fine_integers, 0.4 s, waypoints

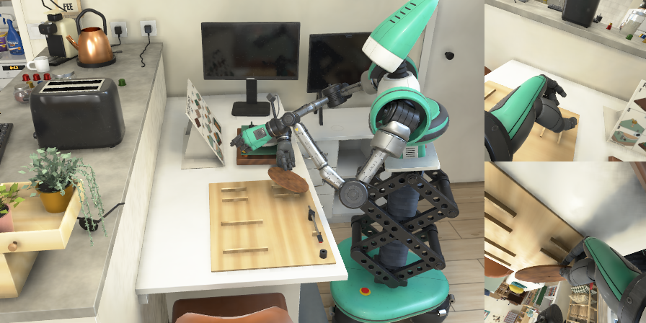R 451 105 77, -27 96 -7, 2 -6 -100, 0, tips 12 40 123, 17 51 124, 6 44 64, -10 41 57, -22 41 51. L 607 208 242, 58 -49 -65, -65 -76 0, 32, tips 15 -15 125, 15 -79 125, 6 -44 74, -10 -40 66, -22 -39 60. Base. Camera 264 1716 1034, 19 -85 -49, -98 -21 -2
45095,10510,7674,-16245,-2311,2105,0,1216,3975,12345,1682,5115,12435,631,4416,6369,-981,4068,5722,-2178,4106,5145,60706,20806,24214,24555,-9030,11385,3178,1523,-1451,12479,1463,-7890,12531,627,-4368,7400,-951,-3979,6638,-2161,-3870,5997,0,0,0

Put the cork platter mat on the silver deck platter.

45118,10555,8333,-15462,-2197,2172,0,2030,7082,10749,2283,2416,10836,627,4457,6303,-975,4229,5574,-2163,4166,5122,60706,20795,24218,24558,-9030,11387,3181,1504,-1434,12481,1464,-7907,12533,629,-4371,7394,-955,-3982,6644,-2142,-3916,5962,-8,15,-1
